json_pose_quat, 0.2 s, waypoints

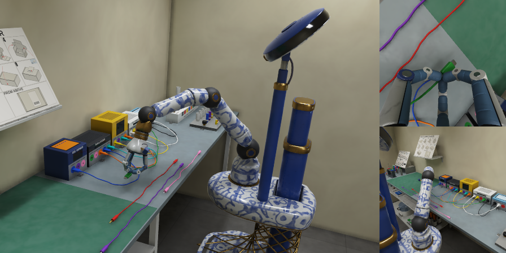R 460 467 868, 9 37 -93, 95 24 18, 3, tips 0 -11 132, 7 4 130, -8 5 132. Base. Camera -186 1694 1573, 30 -90 -33, -94 -34 8
{"arm": {"position": [0.460, 0.467, 0.868], "rotation": [0.078, -0.591, -0.783, -0.176], "gripper": 0.003, "thumb": [0.000, -0.011, 0.132], "index": [0.007, 0.004, 0.130], "middle": [-0.008, 0.005, 0.132]}, "base": [0.000, 0.000, 0.000]}

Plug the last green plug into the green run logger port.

{"arm": {"position": [0.486, 0.452, 0.875], "rotation": [0.045, -0.676, -0.716, -0.170], "gripper": 0.001, "thumb": [0.000, -0.010, 0.131], "middle": [-0.006, 0.004, 0.130]}}
